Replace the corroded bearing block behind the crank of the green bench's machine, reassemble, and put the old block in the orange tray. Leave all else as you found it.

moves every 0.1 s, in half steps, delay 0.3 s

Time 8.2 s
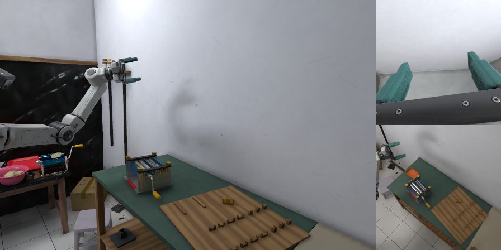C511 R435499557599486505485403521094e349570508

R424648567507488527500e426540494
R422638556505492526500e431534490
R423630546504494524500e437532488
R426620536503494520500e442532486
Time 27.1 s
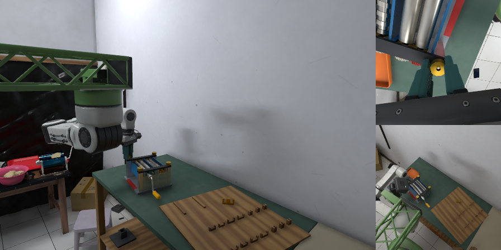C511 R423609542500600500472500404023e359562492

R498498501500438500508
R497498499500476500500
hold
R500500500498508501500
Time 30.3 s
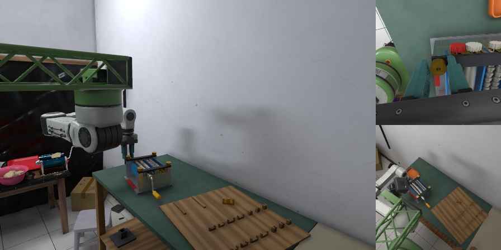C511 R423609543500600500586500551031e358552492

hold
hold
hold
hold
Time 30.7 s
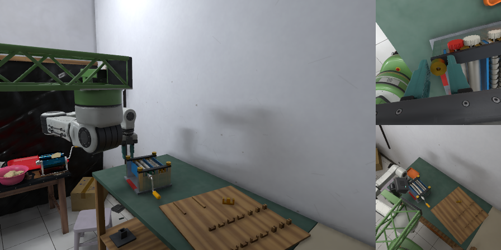C511 R423609543500600500588500547031e358552492

hold
R500500500502492499500
R500500500500456500500
R500500500500418500500
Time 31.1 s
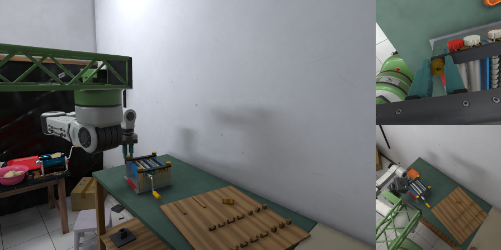C511 R423609543500600500588500547023e358552492

R500500500500398500500e500502500
R500500500500394500500
R500500500500394500500
R500500500500392500500e500504500
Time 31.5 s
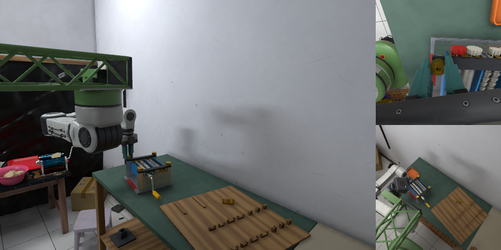C511 R423609542500600500555500584023e358553492

R500498500500392500500
R500498500500394500500
R500498500500394500500e503508501
R500498500500394500500
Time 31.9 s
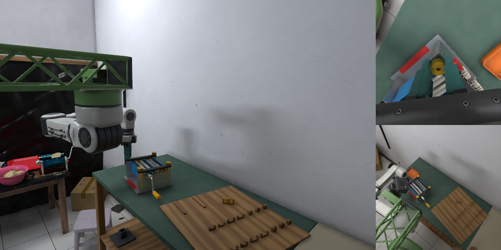C511 R423609542500600500479500598023e358554492

R500498500500392500500e503506501
R501498502500392500500
R501498502500394500500e500506500
R501498502500394500500
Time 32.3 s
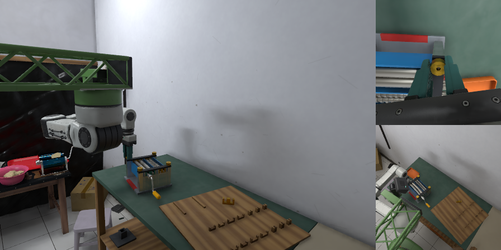C511 R423609542500600500416500555023e358556492

R498498501500394500500e503506501
R498498501500392500500
R498498501500392500500e499508498
R498498501500394500500
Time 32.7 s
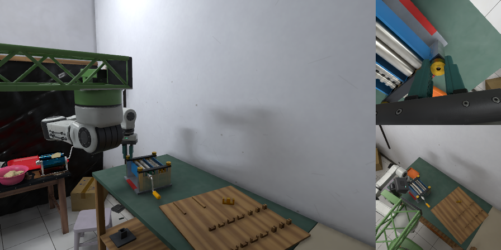C511 R423609542500600500402500480023e359558492

R498498501500394500500e502512499
R498498501500392500500e502512499
R498498501500392500500
R498498501500394500500e502510499
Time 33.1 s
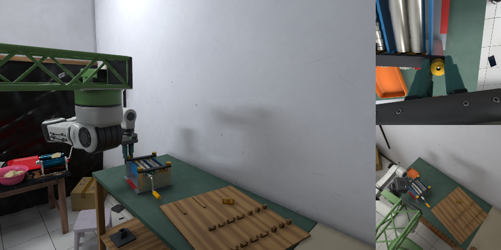C511 R423609542500600500445500416023e359560492

R498498501500394500500
R498498501500400500510e502512499
R498498501500436500508
R498498501500476500500
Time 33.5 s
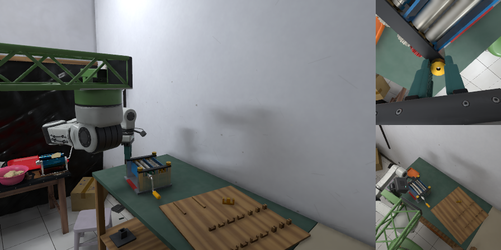C511 R423609542500600500520500402023e360563492

hold
hold
hold
hold
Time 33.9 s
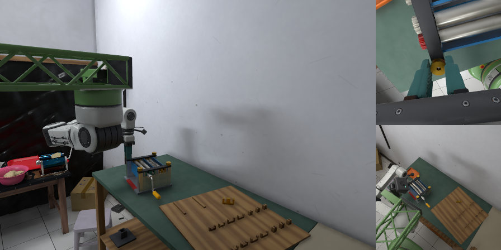C511 R423609543500600500547500412031e360564492

hold
R499500498500544500500e495490498
R499500498500590500500
R500500500500608500500
R502500499500608500500e496486499
R500498500500610500500
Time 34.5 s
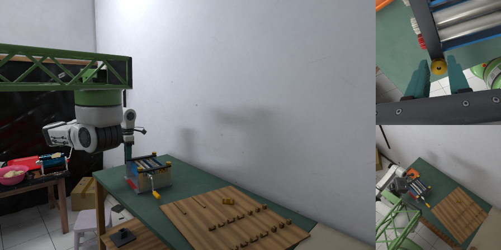C511 R423609542500600500527500404031e359562492

R500498500500610500500e498486501
R500500500500610500500
R500500500500610500500e498486501
R500500500500608500500
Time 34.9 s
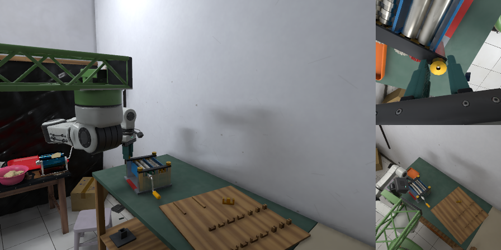C511 R423608543500600500449500414031e359560492

R500498500500608500500e498486501
R499498498500610500500
R500500500500610500500
R500500500500608500500e501488502
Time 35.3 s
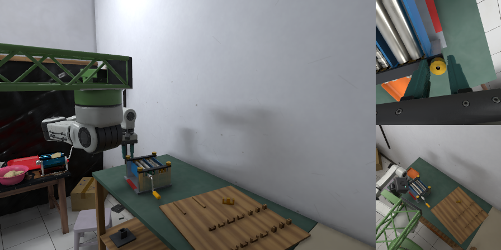C511 R423609543500600500403500477031e359557492

R500500500500608500500
R500498500500610500500
R502500499500610500500e501490502
R500500500500610500500
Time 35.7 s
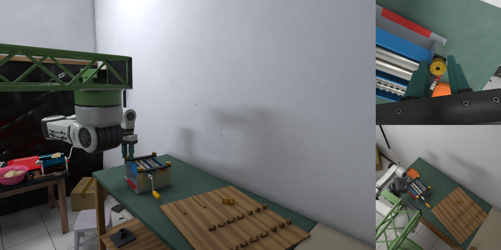C511 R423609543500600500416500554031e358555492

R499498498500610500500
R500498500502608499500e497494497
R500498500502608499500
R500500500500610500500e497490499
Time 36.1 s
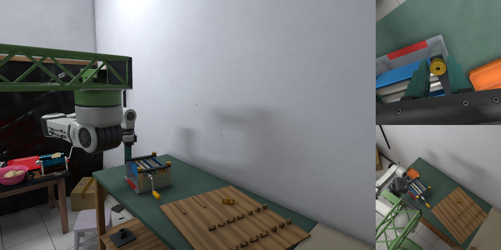C511 R423609543500600500481500598031e358554492

R500500500500610500500
R500500500500610500500
R500500500500608500500e500496500
R500500500500608500500
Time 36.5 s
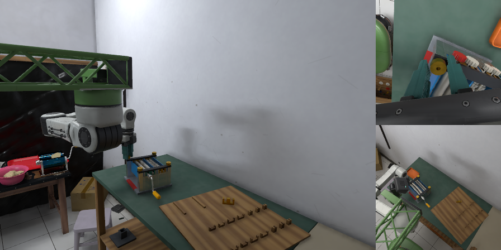C511 R423609543500600500558500582031e358552492

R500498500500602500500e501488502
R501500497500566500500
hold
R500498500
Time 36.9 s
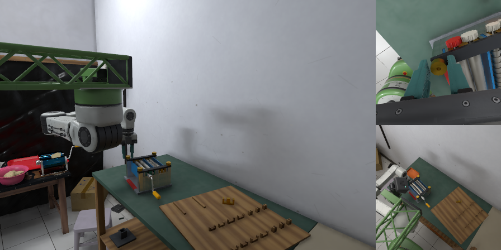C511 R423609543500600500599500516031e358551492

R498500501500500500469
R500500500
hold
hold
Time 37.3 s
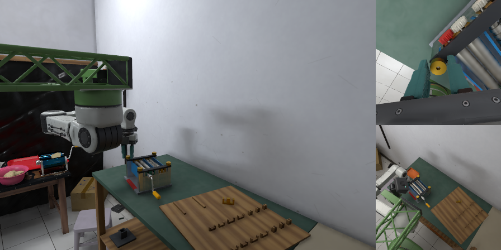C511 R423609542500600500600500496031e358551492

hold
hold
R500498500500492500500
R500498500500454500500
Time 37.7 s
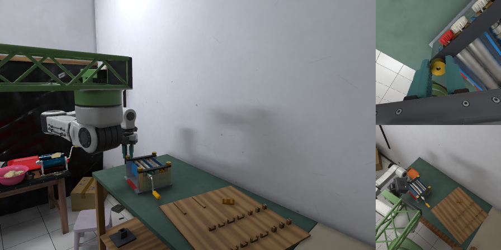C511 R423609542500600500600500496025e358551492

R500498500500414500500
R500498500500396500500e497502497
R500498500500392500500
R500498500500390500500
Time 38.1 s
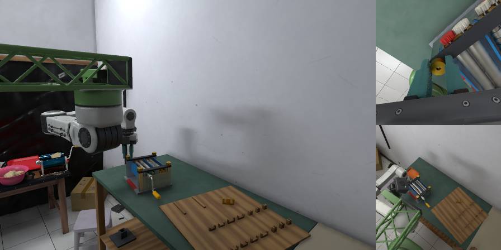C511 R423609542500600500598500519025e358552492

R500498500500390500500e500504500
R500498500500390500500
R500498500500392500500e500502500
R500498500500392500500
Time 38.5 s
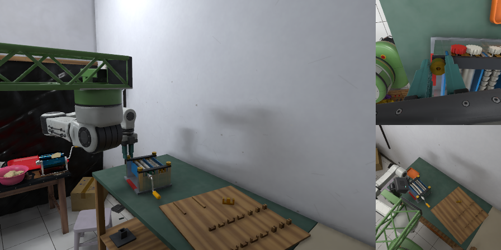C511 R423609542500600500555500583025e358553492

R500498500500390500500e500502500
R500498500500390500500
R500496500500390500500
R500496500500390500500e503508501
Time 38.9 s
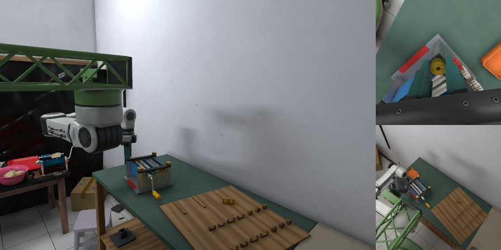C511 R423609542500600500478500598025e358554492

R500496500500390500500
R500496500500392500500e500504500
R500496500500392500500
R498496501500390500500e500502500
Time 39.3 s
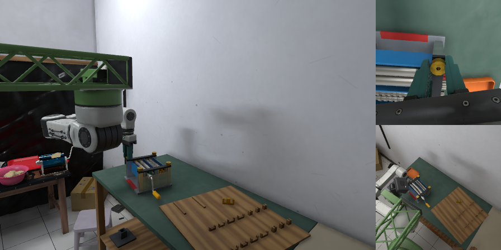C511 R423609542500600500414499552025e358556492

R498496501500390500500
R498496501500390500500
R500496500500390500500e503508501
R500496500500390500500
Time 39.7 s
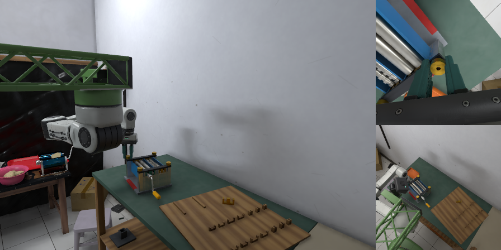C511 R423609542500600500403500474025e359557492

R500498500500392500500e503506501
R500500500500392500500
R500500500500390500500
R500500500500390500500e502512499
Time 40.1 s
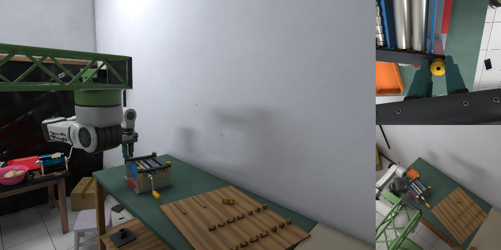C511 R423608542500600500452500412025e359559492

R500498500500398500500
R500494500500436500500
R500492500500476500500
hold
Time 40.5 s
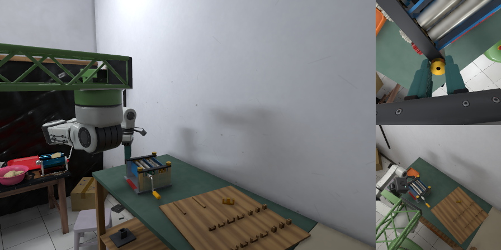C511 R423608542500600499529500404025e360562492

hold
hold
R500480500e499484503
R500462500502504499500e492456501
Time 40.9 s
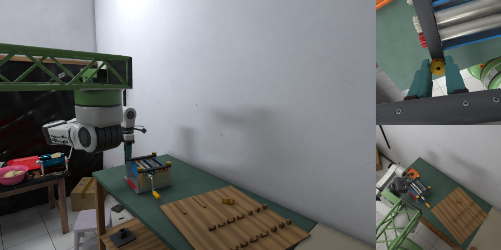C511 R423607543500600499547500412025e360562492

R495464504502526499500e492444501
R489478510500552500500e493464498
R483492519500578500500e497486499
R478502522500598500500e500494500
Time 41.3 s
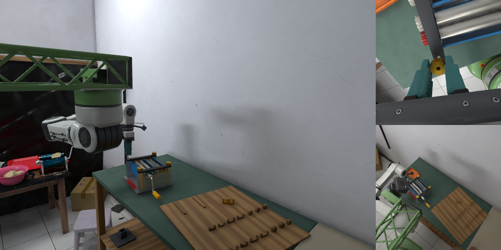C511 R423602543500600500540500408025e359555492

R476508523500606500500e497494497
R476510523500608500500e497496497
R476514523500610500500e500500500
R477518525500610500500e500502500
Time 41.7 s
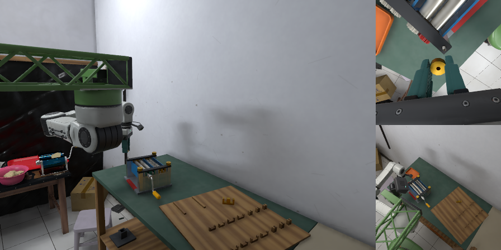C511 R419602547500600500475500403025e358553492

R477526525502608499500e499508498
R476534523502608499500e499510498
R476544523501610502500e502518499
R477552525501610502500e505522502
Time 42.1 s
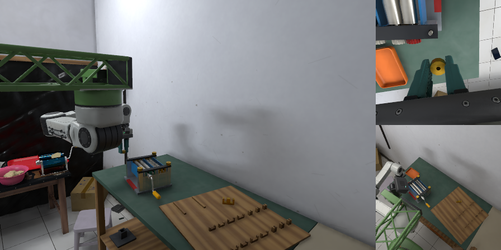C511 R414606553500600500413500451025e358554492

R477560525500610500500e505522502
R476564523500610500500
R478566522502608499500
R480568522502600499500
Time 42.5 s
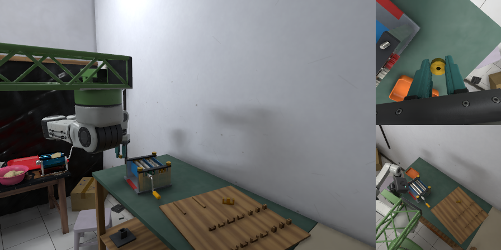C511 R408617558500600499404500529025e359558492

R486566513500568500500
R493562504501532502500
R498548501
R498528501
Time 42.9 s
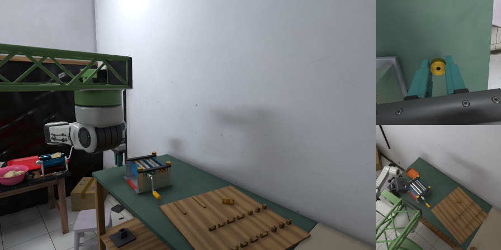C511 R404631562500600499443501582025e361565493

R500512500
hold
hold
R500500500499502498510
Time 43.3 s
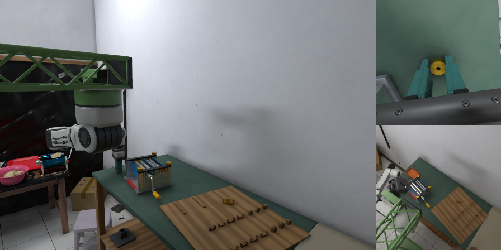C511 R404639562499600500447500585025e362569492

hold
R500500500500500500500
hold
hold
hold
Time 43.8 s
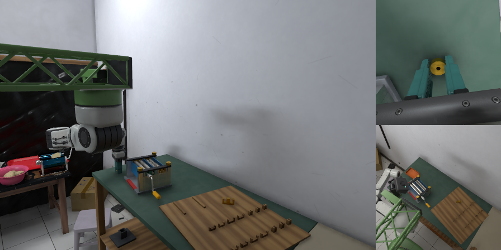C511 R404639562500600500447500585025e362569492

R500494500
R500476500
R501454497500502500503
R507426489500516500500e487456498
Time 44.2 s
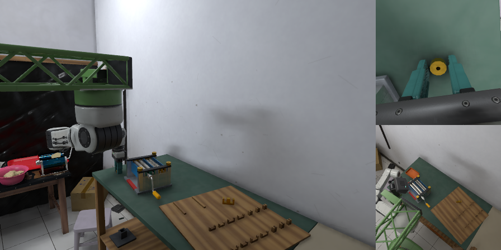C511 R404639562500600500447500585035e362569492

R514406480500530500500e484444497
R519396475500540500500e487440498
R523398469500548500500
R531410460500564500500
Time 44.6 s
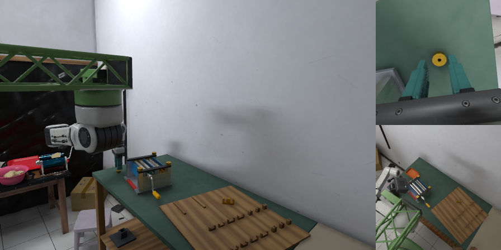C511 R405627561500600500454500589035e359561492

R537428449500582500500
R543456441498594501500e494474494
R546480438498602501500e494482494
R550492436499606498500e496492495
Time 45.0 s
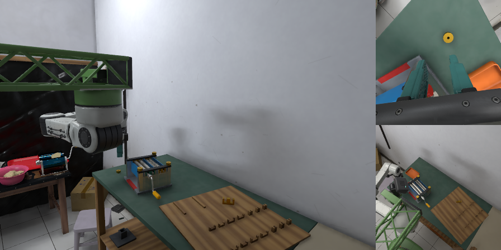C511 R411607553499600501494499600038e357551490

R549494434499606498500e499498498
R549494432500606500500e500500500
R549498432500606500500e506500506
R549496434500606500500e507498508
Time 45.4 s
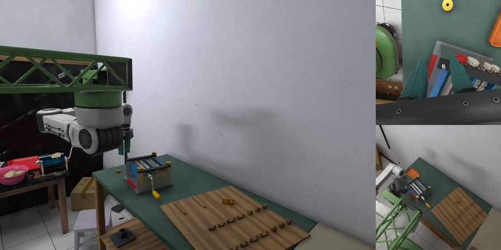C511 R421602540500600501564500577038e356548489

R549496434498606501500
R549496434498606501500
R549498434500606500500
R549494434499604498500e519498523
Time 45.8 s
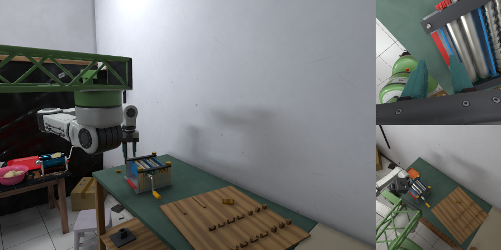C511 R431601526500600501600500509038e357548491

R548496437497600499500e525494529
R537502449500582500500e528514526
R526506464500558500500e519526519
R512506481500530500500e510518509
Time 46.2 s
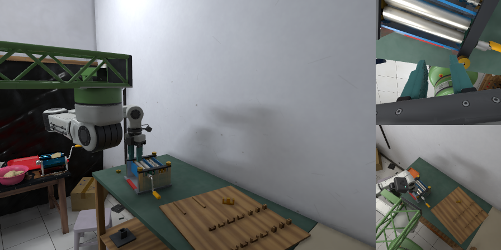C511 R442601512500600501577500436038e362548496

hold
R502498499500502500500
hold
R500502500
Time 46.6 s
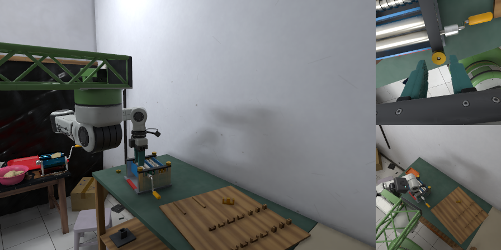C511 R447602505500600501549501413038e365552499

R500512500
R501522502497498499500
R503526501
R500524500498500501500
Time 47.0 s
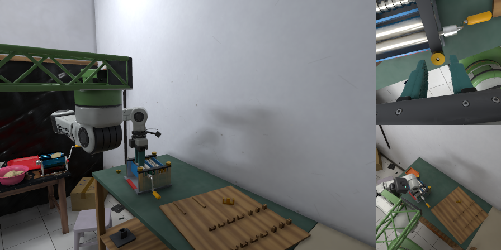C511 R447602505500600501548501413038e365552499

R500522500
R500518500
R500510500
R500504500
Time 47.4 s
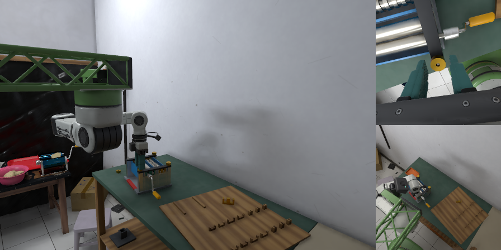C511 R447607505500600499549499413038e365556499

hold
R500500500500500500462
hold
hold
